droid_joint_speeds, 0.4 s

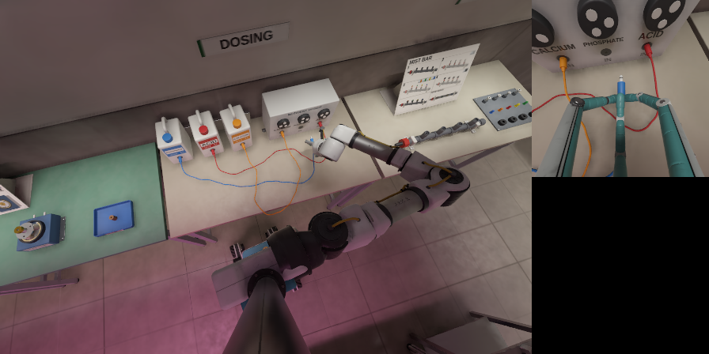R joints 77 96 -95 121 -128 52 -2, 451 -472 87, 52 -17 -84, -66 -70 -27, 8, tips 0 -7 200, 8 7 200, 12 -7 186. Torso joints 430. Base. Camera 31 -34 1079, 33 -14 -93, -39 -92 -1

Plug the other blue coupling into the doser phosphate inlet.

[-0.09, -0.11, -0.01, -0.36, 0.39, -0.38, -0.75, 1.00, 0.000, 0.000, 0.000, 0.000, 0.000, 0.000, 0.000, 0.000, 0.000, 0.000, 0.000, 0.000, 0.000]
